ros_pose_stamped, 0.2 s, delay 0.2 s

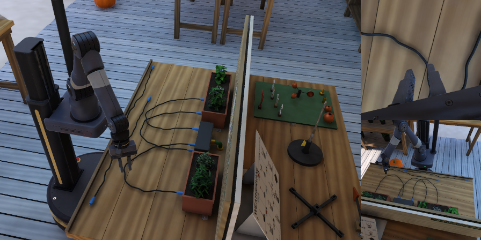R 392 -331 86, 13 -22 -97, -86 -51 0, 24. Base. Camera 781 -1210 1222, -13 73 -67, 98 20 3
pose: {position: {x: 0.3923, y: -0.3314, z: 0.0863}, orientation: {x: 0.863, y: -0.489, z: 0.114, w: 0.063}}
gripper: {position: 0.0245}
base: {forward: 0.0000, left: 0.0000, turn_left: 0.000}

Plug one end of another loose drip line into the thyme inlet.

pose: {position: {x: 0.3325, y: -0.4084, z: 0.0795}, orientation: {x: 0.777, y: -0.616, z: 0.101, w: 0.082}}
base: {forward: 0.0001, left: 0.0000, turn_left: 0.000}
